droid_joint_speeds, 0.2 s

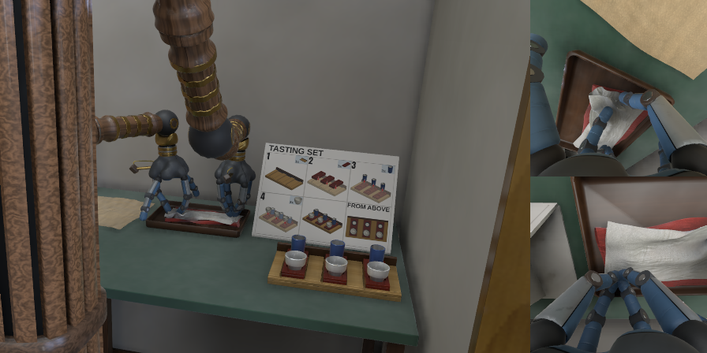R joints 4 30 -10 58 5 -88 -40, 754 -226 29, 0 0 -100, 71 70 0, 0, tips 0 -8 179, 11 0 180, 0 7 181, -11 0 180. L joints -14 30 -14 59 13 -87 -82, 700 -32 33, -3 -10 -99, 30 95 -10, 25, tips 0 15 179, 139 0 161, 0 -30 179, -139 0 161. Torso joints 561. Base. Camera -776 -558 617, 95 14 -28, 17 -98 6

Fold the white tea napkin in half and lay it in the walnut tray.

[0.00, 0.00, 0.00, 0.00, 0.00, 0.00, 0.00, 1.00, 0.000, 0.000, 0.000, 0.000, 0.000, 0.000, 0.000, 0.000, 0.000, 0.000, 0.000, 0.000, 0.00, 0.00, 0.00, 0.00, 0.00, 0.00, 0.00, 0.95, 0.000, -0.035, -0.005, 0.000, 0.000, 0.000, 0.000, 0.045, -0.011, 0.000, 0.000, 0.000, 0.000, 0.000, 0.000, 0.00]
